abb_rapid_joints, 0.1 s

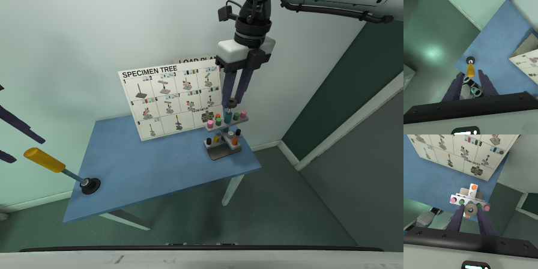R joints 116 25 -101 85 -69 88 31, 504 -95 1050, 8 4 -100, 46 -89 0, 39. L joints 147 85 -120 117 -73 111 98, 324 409 1055, 0 0 -100, 90 -44 0, 46. Torso joints 343. Base. Head 0 50. Camera 148 0 1308, 64 0 -76, 0 -100 0
T_ROB_R: MoveAbsJ [115.7,24.5,-101.2,85.2,-69.4,87.9,31.3], vmax, fine, tool0;
T_ROB_R: g_MoveTo 38.6;
T_ROB_L: MoveAbsJ [147.0,85.1,-120.3,117.0,-73.2,111.2,97.5], vmax, fine, tool0;
T_ROB_L: g_MoveTo 46.3;
Set_torso [342.9];
Set_base [0.0,0.0,0.0];
Set_head [-0.1,49.8];

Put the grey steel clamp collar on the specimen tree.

T_ROB_R: MoveAbsJ [115.3,24.5,-101.4,85.5,-70.0,87.4,31.5], vmax, fine, tool0;
T_ROB_R: g_MoveTo 28.7;
